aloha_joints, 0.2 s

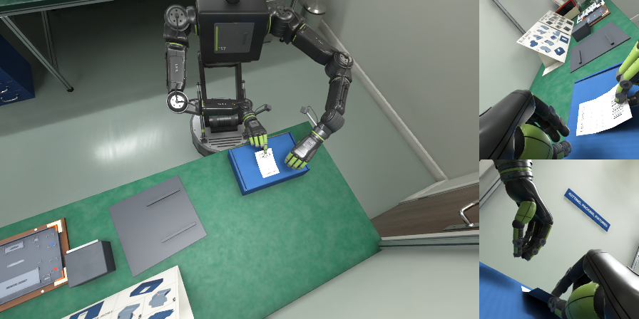R joints 58 11 -91 97 -38 -79 99, 555 82 908, 83 17 -53, 54 2 84, 0, tips 15 42 124, 16 54 125, 6 44 66, -10 42 59, -21 41 53. L joints 84 44 -82 74 111 -46 -35, 627 167 942, 16 -21 -96, -57 78 -26, 4, tips 15 -37 125, 21 -56 126, 4 -57 126, -13 -57 122, -28 -59 109. Torso joints 360. Base. Camera 915 -172 1740, -37 16 -92, 16 98 10
[1.461, 0.763, -1.427, 1.286, 1.942, -0.800, -0.602, 0.05, 0.015, -0.037, 0.125, 0.021, -0.056, 0.126, 0.004, -0.057, 0.126, -0.013, -0.057, 0.122, -0.028, -0.059, 0.109, 1.010, 0.190, -1.589, 1.692, -0.657, -1.380, 1.719, 0.00, 0.015, 0.042, 0.124, 0.016, 0.054, 0.125, 0.006, 0.044, 0.066, -0.010, 0.042, 0.059, -0.021, 0.041, 0.053, 0.360, 0.000, 0.000, 0.000]

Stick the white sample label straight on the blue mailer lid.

[1.461, 0.764, -1.428, 1.288, 1.941, -0.799, -0.602, 0.04, 0.015, -0.037, 0.125, 0.021, -0.056, 0.126, 0.004, -0.057, 0.126, -0.013, -0.057, 0.122, -0.028, -0.059, 0.109, 1.000, 0.193, -1.601, 1.692, -0.670, -1.386, 1.732, 0.00, 0.016, 0.045, 0.123, 0.017, 0.051, 0.124, 0.006, 0.044, 0.066, -0.010, 0.041, 0.059, -0.021, 0.041, 0.054, 0.360, 0.000, 0.000, 0.000]
